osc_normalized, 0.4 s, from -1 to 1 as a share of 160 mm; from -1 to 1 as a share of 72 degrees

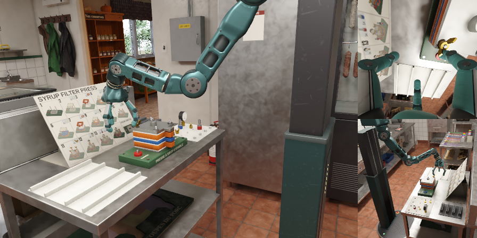R 539 177 133, -1 0 -100, -95 30 1, 94, tips 0 -53 152, 51 30 152, -46 26 152. Base. Camera -230 902 435, 53 -80 -27, -84 -54 -4

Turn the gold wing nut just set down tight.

[0.095, -0.227, -0.001, -0.001, 0.001, -0.272, -0.18, 0.000, 0.000, 0.000, -0.017, -0.014, -0.001, 0.000, 0.000, 0.000, 0.000, 0.000, 0.002]
